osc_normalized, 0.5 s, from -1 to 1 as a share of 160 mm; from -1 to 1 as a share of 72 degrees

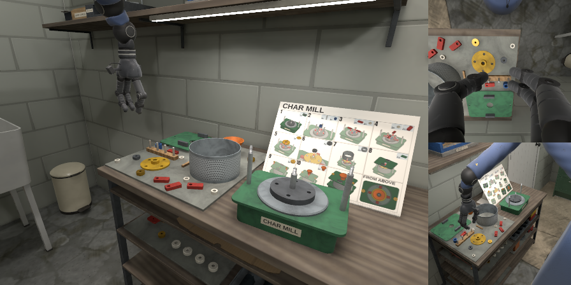R 704 134 239, 0 1 -100, -19 98 1, 41, tips 0 -35 176, 15 28 178, -15 28 178. Base. Camera 351 -758 433, 61 71 -35, 76 -65 1

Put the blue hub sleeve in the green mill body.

[0.170, 0.087, -0.211, -0.003, -0.003, -0.025, 0.50, 0.000, 0.002, 0.008, 0.000, 0.036, 0.008, 0.000, 0.036, 0.008, 0.000, 0.000, 0.000]
